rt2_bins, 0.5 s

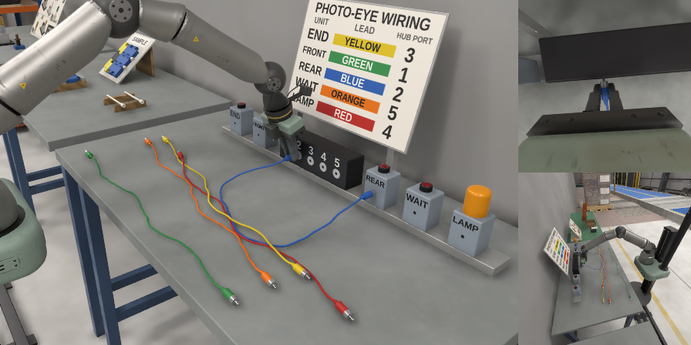R 747 -100 64, 34 0 -94, 0 -100 0, 14. Base. Camera -7 -968 573, 54 72 -44, 80 -60 0

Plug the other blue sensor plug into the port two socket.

0 135 128 129 128 128 128 255 128 128 128
